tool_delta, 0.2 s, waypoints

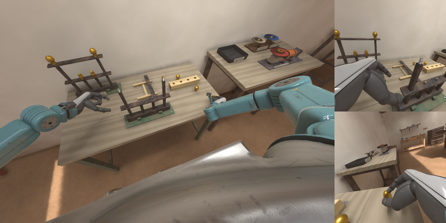R 312 580 487, -10 55 83, 99 1 12, 8, tips 15 30 124, 16 62 125, 6 45 63. L -288 431 321, 66 71 25, 35 0 -94, 37, tips 15 -11 124, 15 -83 126, 6 -44 74. Base. Head -21 57. Camera 633, 0 84 54, 100 0 0

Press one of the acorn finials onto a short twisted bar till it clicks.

R493493485483499511492t501516495i502484495m500500500 L500500500500500500499t499500500i500500500m500500500 B500500500 E500500
